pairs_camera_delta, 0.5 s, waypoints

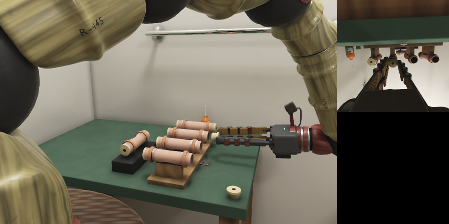R 153 71 780, -93 2 38, -36 25 -90, 28. Camera 336, -2 -97 -26

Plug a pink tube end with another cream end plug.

position x=-7 y=-1 z=+2 rotation rx=-0.5 ry=+0.0 rz=-1.7 grip=-8
